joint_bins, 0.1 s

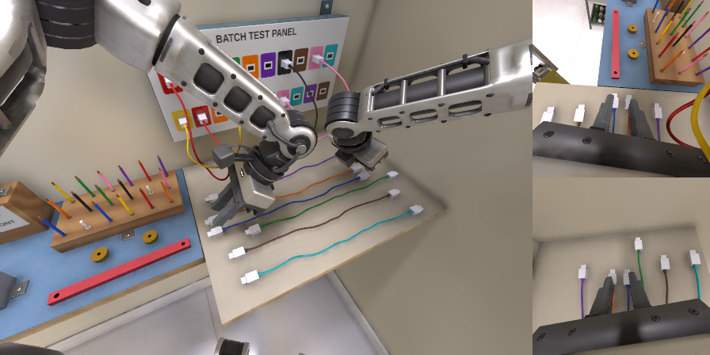R joints 110 16 -127 93 75 -79 126, 537 -166 58, 41 -46 -79, -74 -67 1, 26. L joints 116 4 -132 100 -57 91 8, 338 140 59, -28 61 -74, 91 41 0, 26. Torso joints 372. Base. Head 9 46. Camera 121 13 396, 69 11 -72, 15 -99 0

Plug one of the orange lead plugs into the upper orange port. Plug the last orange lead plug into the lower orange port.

122 122 129 113 132 126 127 60 121 134 130 122 124 133 129 60 129 128 128 128 128 128
